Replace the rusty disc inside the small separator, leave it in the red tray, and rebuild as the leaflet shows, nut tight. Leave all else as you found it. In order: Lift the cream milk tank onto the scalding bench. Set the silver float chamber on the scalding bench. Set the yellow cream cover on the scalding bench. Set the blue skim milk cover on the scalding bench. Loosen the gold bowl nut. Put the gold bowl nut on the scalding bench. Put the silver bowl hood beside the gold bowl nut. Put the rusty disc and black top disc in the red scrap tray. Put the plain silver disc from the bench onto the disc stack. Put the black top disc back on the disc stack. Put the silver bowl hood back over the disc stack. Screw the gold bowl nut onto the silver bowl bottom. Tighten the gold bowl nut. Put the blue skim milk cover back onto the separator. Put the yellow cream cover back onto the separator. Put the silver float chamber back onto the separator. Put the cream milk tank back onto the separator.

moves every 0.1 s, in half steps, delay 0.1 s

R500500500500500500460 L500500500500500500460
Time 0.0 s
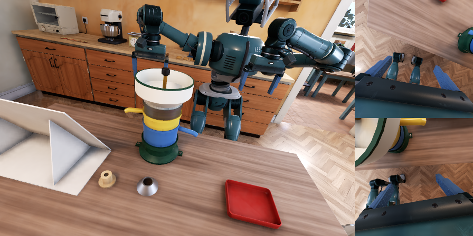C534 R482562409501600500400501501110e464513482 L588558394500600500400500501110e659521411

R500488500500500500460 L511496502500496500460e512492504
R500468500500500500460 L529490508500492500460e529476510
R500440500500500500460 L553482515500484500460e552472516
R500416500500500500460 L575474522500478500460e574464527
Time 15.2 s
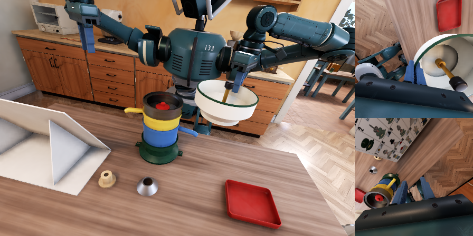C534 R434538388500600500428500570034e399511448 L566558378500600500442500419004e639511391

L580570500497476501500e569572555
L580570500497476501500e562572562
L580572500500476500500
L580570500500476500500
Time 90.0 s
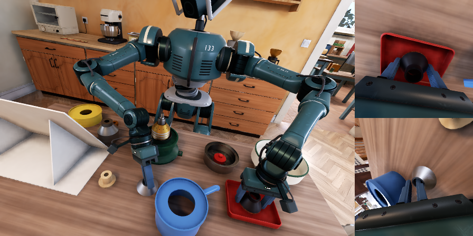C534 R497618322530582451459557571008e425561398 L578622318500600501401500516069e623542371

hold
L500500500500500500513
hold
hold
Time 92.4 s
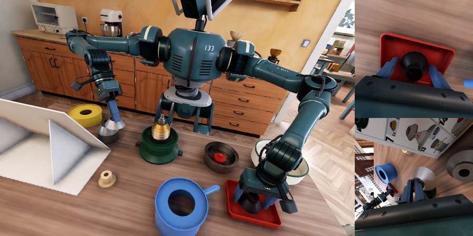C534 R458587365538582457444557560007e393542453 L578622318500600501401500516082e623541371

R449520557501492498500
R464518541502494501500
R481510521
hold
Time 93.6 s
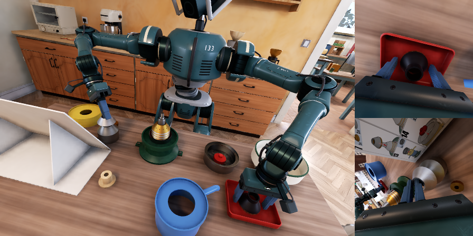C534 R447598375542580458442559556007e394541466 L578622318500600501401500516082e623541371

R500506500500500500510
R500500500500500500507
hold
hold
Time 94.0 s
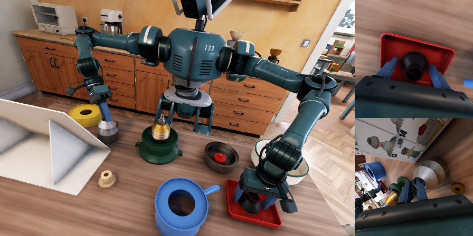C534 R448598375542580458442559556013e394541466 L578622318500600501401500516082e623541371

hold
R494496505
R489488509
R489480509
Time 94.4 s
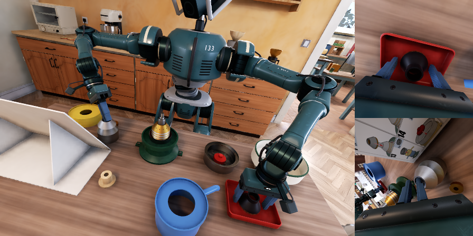C534 R446597376542581458442559556014e394540467 L578622318500600501401500516082e623541371

R490476510
R494462505
R499448502502500501540
R500450500510500510540
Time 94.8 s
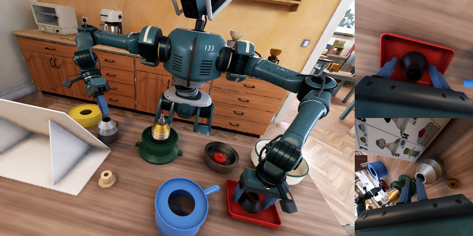C534 R445589378542581458442559556016e395539470 L578622318500600501401500516082e623541371

R500466500519500518540
R498492499525500524540
R497514501527500528540
R497524501527500528540
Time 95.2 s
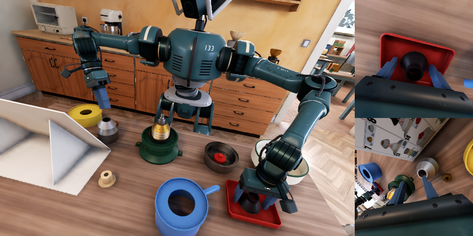C534 R445587378527592473434538564052e393541458 L578622318500600501401500516082e623541371

R499524502527500528532e503504422
R499524502528502529500e507500420
R499522502527500528500
R499520502521500522500
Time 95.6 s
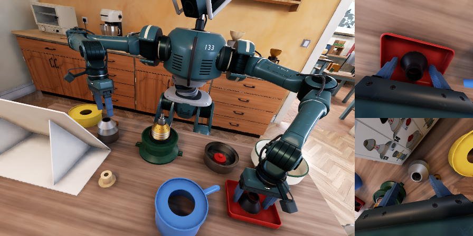C534 R445592378507599493429510569084e395542442 L578622318500600501401500516082e623541371

R499512502516500516500
R499506502
R500502500502500504500
hold
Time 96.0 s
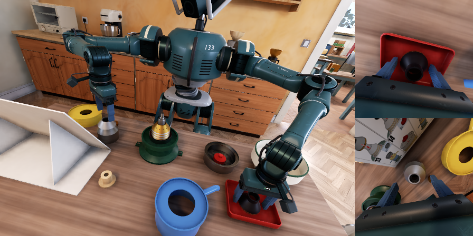C534 R444594379500600500429500570084e396543436 L578622318500600501401500516082e623541371

hold
R501506498505500503500
R503516499510500507500
R502538501508500506500
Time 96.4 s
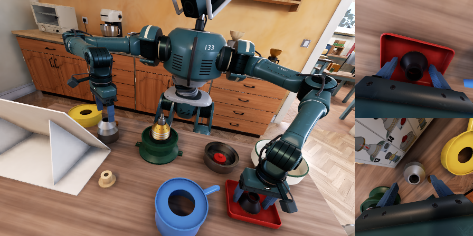C534 R445595378497600503429496570084e397543433 L578622318500600501401500516082e623541371

R498554503505500503500
R497550505
R498536503
R499518502500500500500
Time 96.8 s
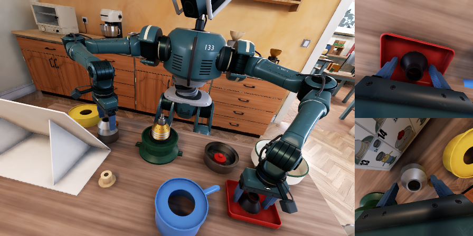C534 R444605379496600506429493570084e397546432 L578622318500600501401500516082e623541371

hold
hold
R500498500500500500460
R500498500500500500460
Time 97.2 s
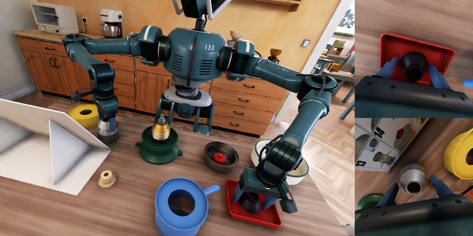C534 R444606379496600506429493570079e397546432 L578622318500600501401500516082e623541371

R500500500500500500460
R500500500500500500460
R500500500500500500490
R500500500500500500490
R500496500500500500490
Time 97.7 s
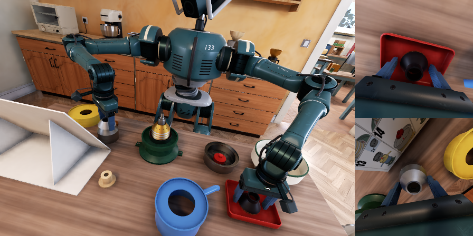C534 R444606379496600506429493570068e397546432 L578622318500600501401500516082e623541371

R501472498
R504444498
R522428496498504499500
R547426491498506499500e512472462
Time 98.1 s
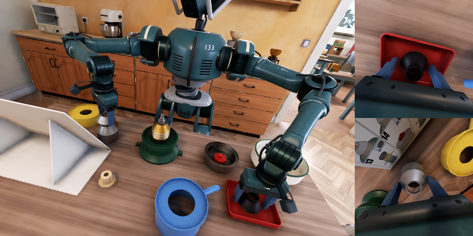C534 R446595379496600505430493571068e398544431 L578622318500600501401500516082e623541371

R570436487498508499500
R583446485498512499500 L500500500
R591454485497512498500
R593456484497512498500
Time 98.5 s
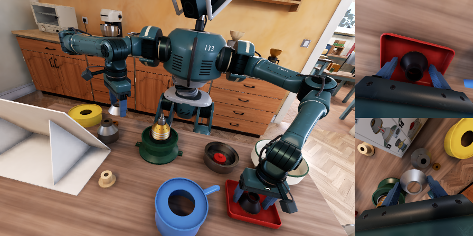C534 R465582375497600504436495576068e404539417 L578622318500600501401500516082e623541371

R593456484497512498500
R592458483497512498500
R593464484498512496500e561474435
R595474483498514496500e565470440
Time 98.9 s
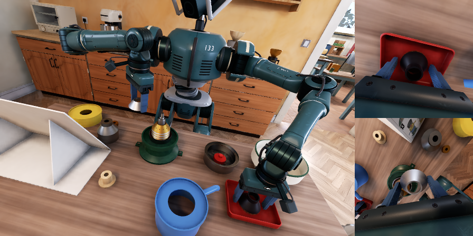C534 R483574372499600503442497581068e416534401 L578622318500600501401500516082e623541371

R592498483497514498500e567486444
R585522486497510498500
R554544491497506498500
R522554496
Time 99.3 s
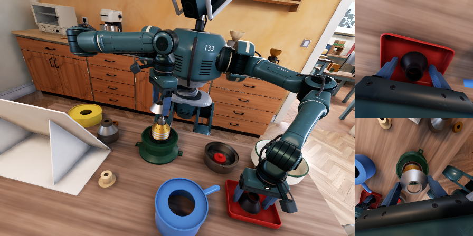C534 R500578369500600501449499586068e429534391 L578622318500600501401500516082e623541371

R503552499
R497544501
R500526500
R500508500
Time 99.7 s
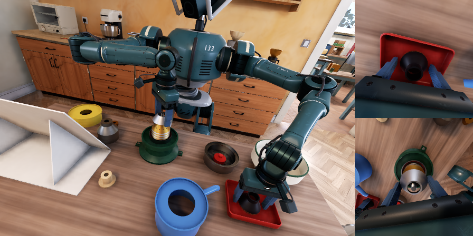C534 R500587369501600501449500586068e429539391 L578622318500600501401500516082e623541371

hold
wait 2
R498504499
R498510499501500503500
R498516499
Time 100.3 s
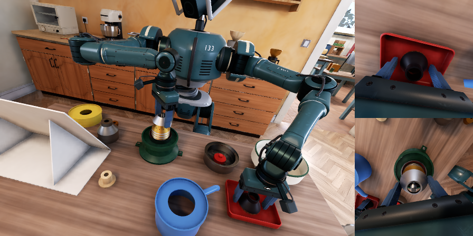C534 R500587369500600500449500586068e429539391 L578622318500600501401500516082e623541371

R500522500
R500528500
R500528500
R500518500
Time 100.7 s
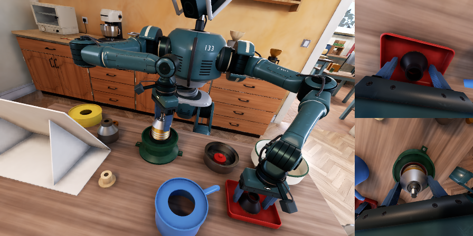C534 R500592369499600501449499586068e429542391 L578622318500600501401500516082e623541371

hold
R500502500
hold
hold
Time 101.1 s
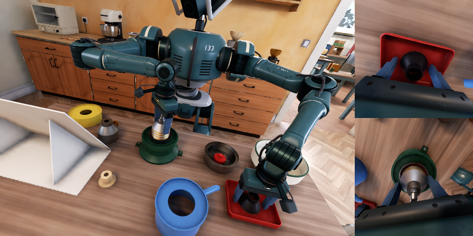C534 R500594369499600501449499586068e429542391 L578622318500600501401500516082e623541371

R500500500500500500516 L500500500498500499500
L500498500498500499460
L500498500498500499460
L500500500500500500460
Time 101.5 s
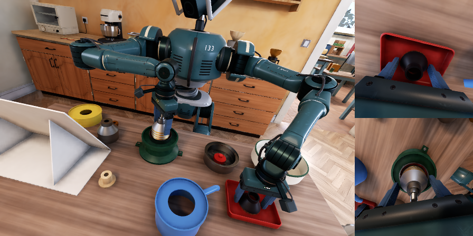C534 R500594369499600501449499586084e429542391 L578622318501600500401501516070e623541371

L500500500500500500490
R500498500 L500500500500500500490
R500482500 L500500500500500500490
R500460500
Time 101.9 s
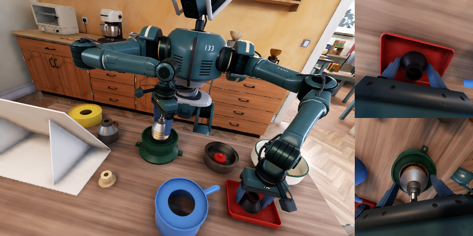C534 R500593369499600501449499586084e429541391 L578622318501600500401501516069e623541371

R500434500
R497416501500500500474 L500496500
R481420504500498500500 L500472500
R459438506500494500500 L496442502
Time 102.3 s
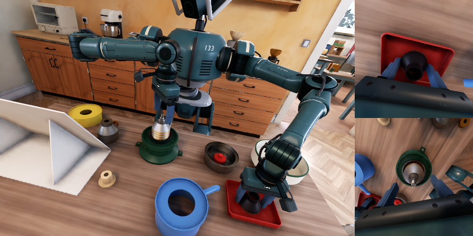C534 R498577369499600500448499586075e428534392 L578620318501600500401501516069e624540371

R434468511500492500500 L479424512
R415498514500490500500 L460420526
R409524515501488498500 L440432541
R411540516500488500500e432524570 L424446550e480468491
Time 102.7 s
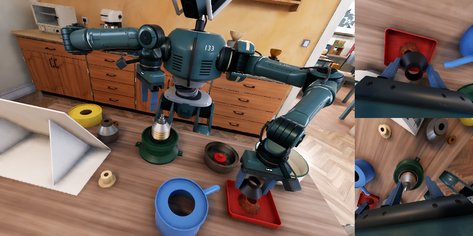C534 R482575372500600500442500582058e415535403 L570604323500600499401501516069e624533372

R415546514502488501500e441522568 L420454552e470468487
R415548514502488501500e445522574 L418454553
R415550514500488500500 L417454554
R415548514500488500500 L419456554
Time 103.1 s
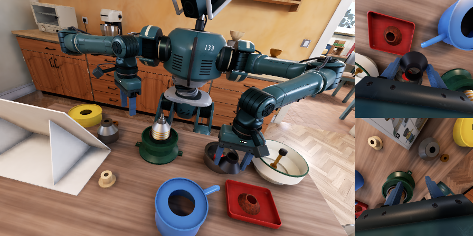C534 R463585375500600500435500576058e403540419 L552594334501600499401501516069e617526369

R418546514500488500500 L418456553
R422544514500490500500 L418454553
R436536512499492502500 L417454554
R457524507499494502500 L419456554e438466491
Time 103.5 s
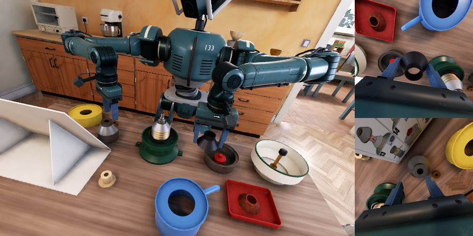C534 R447594378500600500429501571058e397543434 L535584346501600499401501516069e606521366

R479512502 L419456554
R492504502 L418456553
L415464553
R500500500 L413474556
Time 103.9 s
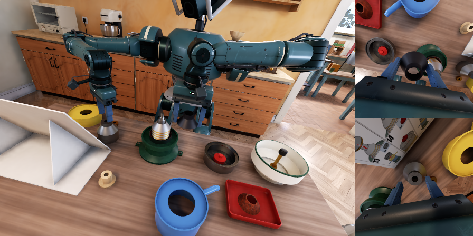C534 R444596378500600499428500570058e396543436 L517575357500600499401501516069e591515365

L413494556
L418514553e419494505
L446540536
L476556517
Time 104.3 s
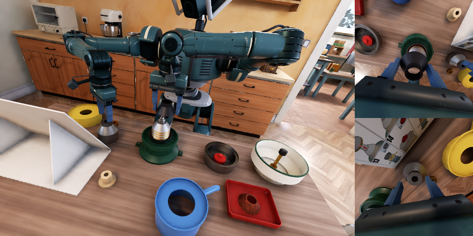C534 R444596379500600499429500570058e396543436 L501577367501600499401501516069e574514365

L495558504
L498548499
L500526500
hold
